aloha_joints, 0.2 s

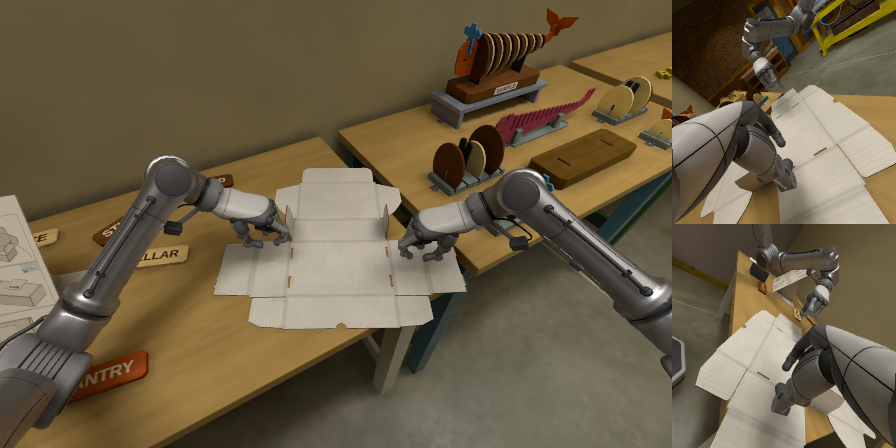R joints 28 47 -27 110 91 -71 -45, 557 -173 77, 1 21 -98, 3 98 21, 10, tips 17 32 123, 18 69 124, 7 47 81, -11 44 71. L joints 29 31 -17 107 80 -86 -43, 583 138 90, 2 -20 -98, -4 98 -20, 10, tips 17 -32 122, 18 -70 124, 7 -47 79, -11 -44 71. Torso joints 777. Base. Head 0 47. Camera 136 -1 635, 68 0 -73, -1 -100 0
[0.507, 0.548, -0.289, 1.870, 1.396, -1.494, -0.749, 0.10, 0.017, -0.032, 0.122, 0.018, -0.070, 0.124, 0.007, -0.047, 0.079, -0.011, -0.044, 0.071, 0.497, 0.817, -0.468, 1.927, 1.591, -1.242, -0.787, 0.10, 0.017, 0.032, 0.123, 0.018, 0.069, 0.124, 0.007, 0.047, 0.081, -0.011, 0.044, 0.071, 0.777, 0.000, 0.000, 0.000, -0.006, 0.818]

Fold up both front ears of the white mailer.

[0.397, 0.568, -0.263, 1.966, 1.402, -1.497, -0.758, 0.10, 0.017, -0.031, 0.122, 0.018, -0.069, 0.124, 0.006, -0.047, 0.080, -0.011, -0.044, 0.071, 0.416, 0.850, -0.455, 1.995, 1.587, -1.219, -0.798, 0.10, 0.017, 0.032, 0.123, 0.018, 0.069, 0.124, 0.006, 0.047, 0.081, -0.011, 0.044, 0.071, 0.777, 0.000, 0.000, 0.000, -0.003, 0.819]
